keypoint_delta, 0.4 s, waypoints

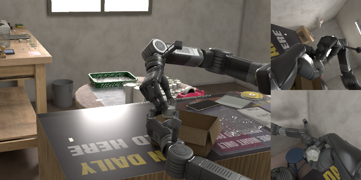R 111 402 1103, 41 81 -42, -54 -15 -83, 37, tips 15 16 124, 24 70 125, 6 66 125, -10 43 56, -22 41 51. L 115 424 1098, 41 -21 89, 91 0 -42, 37, tips 16 -20 124, 23 -72 125, 6 -71 125, -10 -40 59, -21 -40 54. Camera 618, 1 31 95, 100 -3 0

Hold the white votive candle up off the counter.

R500500500503501506496498495t500496500i500504500m500504500r500499500l500500500 L500500500487500506514500494t501485497i499508498m500507498r499498498l500498497
